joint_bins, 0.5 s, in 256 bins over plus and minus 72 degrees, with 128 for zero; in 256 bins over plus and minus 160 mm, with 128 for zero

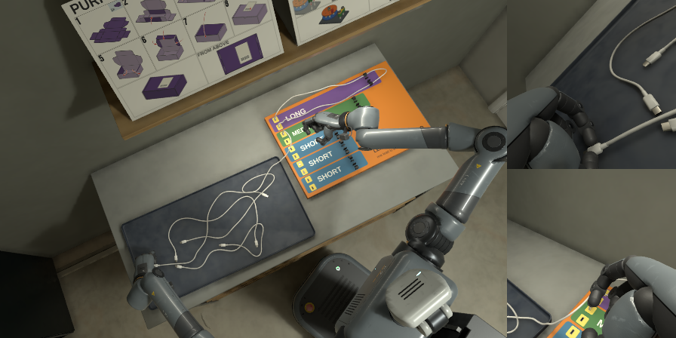R joints 42 112 -60 126 87 -18 56, 538 -333 177, 9 50 -86, 99 -16 1, 13, tips 17 26 108, 26 67 109, 6 44 75, -13 40 66. L joints 59 52 -66 49 105 -42 -40, 729 368 6, 4 4 -100, -82 57 -1, 0, tips 17 -34 107, 25 -56 109, 6 -44 67, -13 -40 59. Torso joints 649. Base. Camera 325 154 1508, 22 -19 -96, -78 -62 -5

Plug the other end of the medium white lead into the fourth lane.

124 112 143 114 189 135 35 34 128 128 128 128 128 128 128 128 128 128 128 128 133 141 125 153 121 125 153 0 128 128 128 128 128 128 128 128 127 128 127 127 127 128 128 128
